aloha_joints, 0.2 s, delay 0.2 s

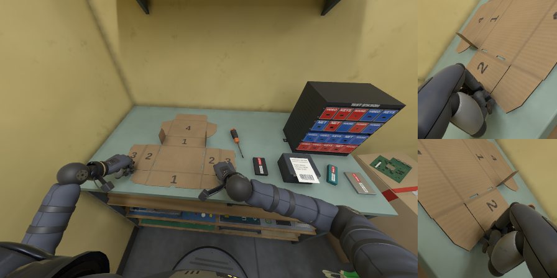R joints 41 27 -75 123 7 -84 56, 434 -3 13, 16 -4 -99, 90 42 13, 0, tips 21 44 81, 18 47 124, 6 44 74, -10 40 66, -22 39 59. L joints -19 35 26 120 54 -66 -24, 420 399 14, 16 4 -99, -93 35 -13, 0, tips 21 -44 81, 17 -46 124, 6 -43 74, -10 -40 66, -22 -39 59. Torso joints 709. Base. Head 7 46. Camera 130 10 572, 69 8 -72, 12 -99 0
[-0.333, 0.612, 0.450, 2.095, 0.947, -1.156, -0.422, 0.00, 0.021, -0.044, 0.081, 0.017, -0.046, 0.124, 0.006, -0.043, 0.074, -0.010, -0.040, 0.066, -0.022, -0.039, 0.059, 0.714, 0.463, -1.308, 2.144, 0.125, -1.465, 0.971, 0.00, 0.021, 0.044, 0.081, 0.018, 0.047, 0.124, 0.006, 0.044, 0.074, -0.010, 0.040, 0.066, -0.022, 0.039, 0.059, 0.709, 0.000, 0.000, 0.000, 0.120, 0.800]

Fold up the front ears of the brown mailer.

[-0.327, 0.608, 0.500, 2.045, 1.102, -1.162, -0.444, 0.00, 0.021, -0.044, 0.081, 0.017, -0.048, 0.125, 0.006, -0.043, 0.075, -0.010, -0.040, 0.066, -0.022, -0.039, 0.060, 0.685, 0.529, -1.273, 2.176, 0.141, -1.331, 1.036, 0.00, 0.022, 0.045, 0.080, 0.017, 0.048, 0.125, 0.006, 0.044, 0.074, -0.010, 0.040, 0.067, -0.022, 0.039, 0.059, 0.708, 0.000, 0.000, -0.001, 0.120, 0.800]
